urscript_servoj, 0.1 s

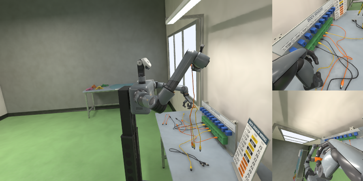R joints 63 72 -3 84 152 -96 80, 449 -210 745, -66 75 3, 64 59 -49, 0, tips 15 34 107, 25 56 109, 6 45 63, -14 43 56. L joints -15 82 5 106 99 -66 -8, 424 452 195, -38 -16 -91, -89 35 31, 12, tips 17 -27 108, 26 -66 108, 6 -44 75, -13 -40 66. Torso joints 811. Base. Camera 409 -1435 849, -27 94 -22, 96 26 -9
servoj([1.0947, 1.2574, -0.0552, 1.4649, 2.6616, -1.6824, 1.3990]) # right
rq_move(255) # right
set_thumb([0.015, 0.034, 0.107]) # right
set_index([0.025, 0.056, 0.109]) # right
set_middle([0.006, 0.045, 0.063]) # right
set_ring([-0.014, 0.043, 0.056]) # right
servoj([-0.2586, 1.4377, 0.0844, 1.8456, 1.7320, -1.1566, -0.1338]) # left
rq_move(223) # left
set_thumb([0.017, -0.027, 0.108]) # left
set_index([0.026, -0.066, 0.108]) # left
set_middle([0.006, -0.044, 0.075]) # left
set_ring([-0.013, -0.040, 0.066]) # left
set_torso([0.811])
set_base([0.000, 0.000, 0.0000])

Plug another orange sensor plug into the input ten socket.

set_thumb([0.019, 0.046, 0.101]) # right
set_index([0.024, 0.044, 0.102]) # right
set_middle([0.006, 0.045, 0.064]) # right
set_ring([-0.013, 0.043, 0.056]) # right
set_ring([-0.013, -0.040, 0.067]) # left
set_base([0.000, 0.000, 0.0001])
